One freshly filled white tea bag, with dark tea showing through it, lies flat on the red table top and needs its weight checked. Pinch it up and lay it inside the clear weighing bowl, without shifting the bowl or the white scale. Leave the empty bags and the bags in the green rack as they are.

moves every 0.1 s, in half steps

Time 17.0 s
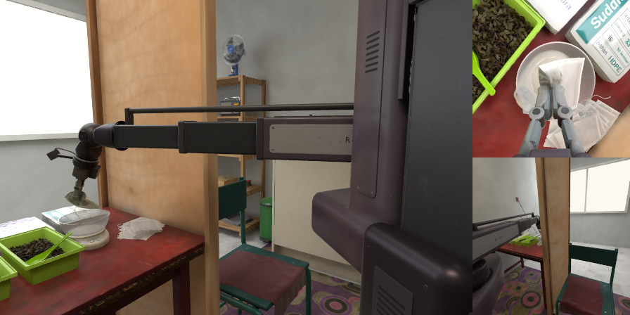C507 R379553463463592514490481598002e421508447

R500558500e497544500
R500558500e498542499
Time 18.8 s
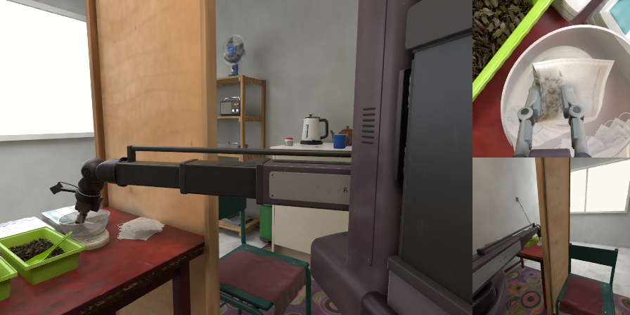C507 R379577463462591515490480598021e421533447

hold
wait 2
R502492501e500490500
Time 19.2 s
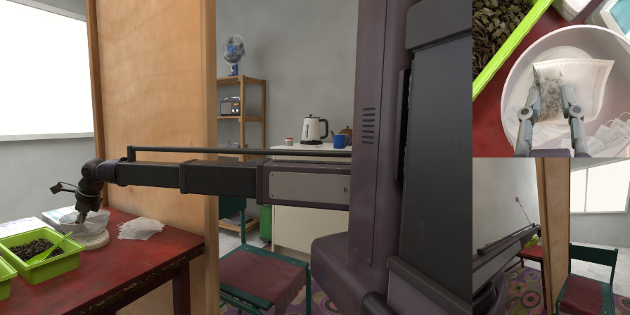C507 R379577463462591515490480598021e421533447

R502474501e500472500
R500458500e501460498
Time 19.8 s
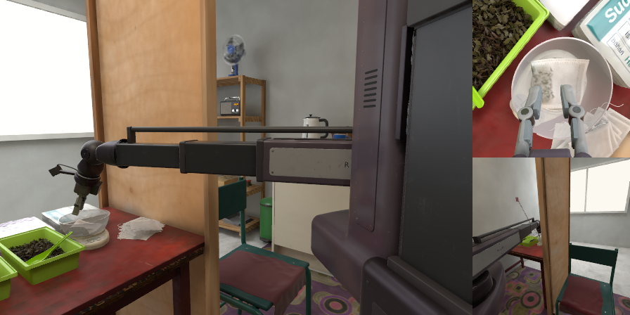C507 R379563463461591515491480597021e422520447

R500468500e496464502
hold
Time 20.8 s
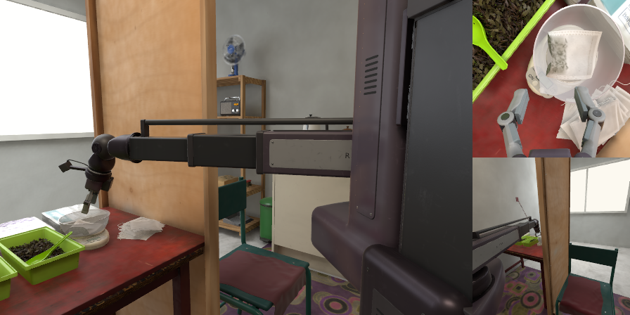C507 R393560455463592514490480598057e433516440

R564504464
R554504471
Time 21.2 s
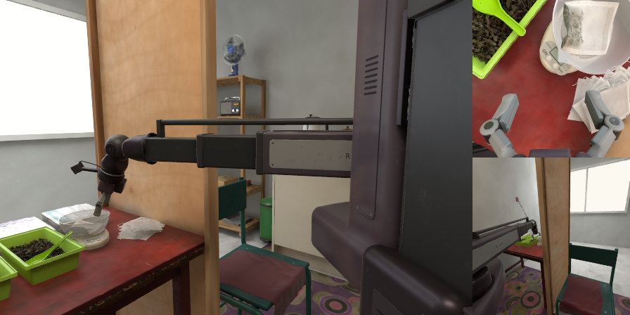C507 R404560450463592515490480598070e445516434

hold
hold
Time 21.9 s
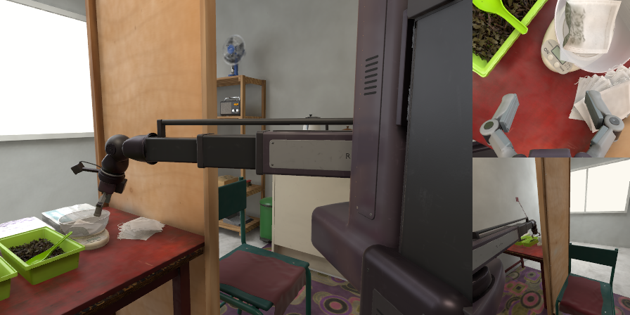C507 R404560449463592514490481598070e446516434

hold
hold
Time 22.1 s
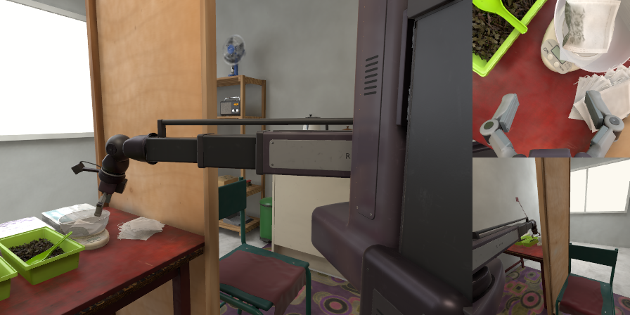C507 R404560449463592514490481598070e446516434

hold
hold
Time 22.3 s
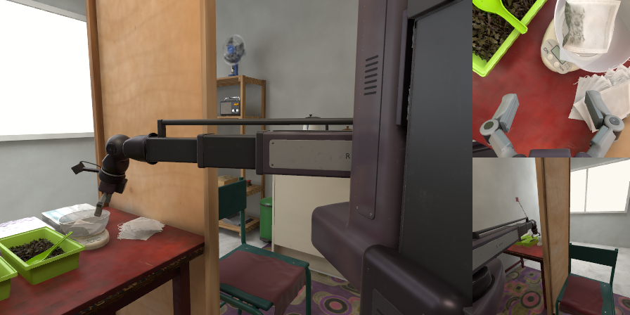C507 R404560449463592514490481598070e446516434

hold
hold
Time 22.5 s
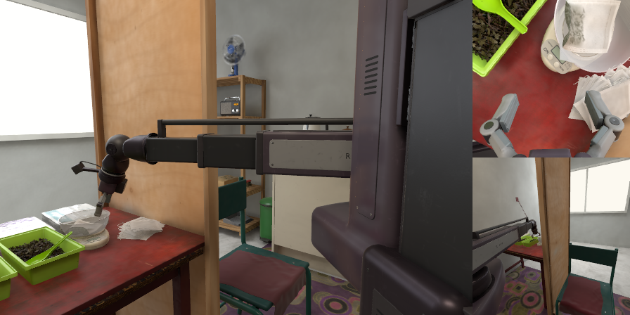C507 R404560449463592514490481598070e446516434

hold
hold
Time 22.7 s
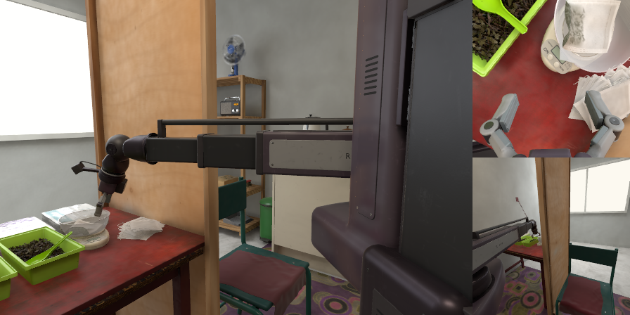C507 R404560449463592514490481598070e446516434

done
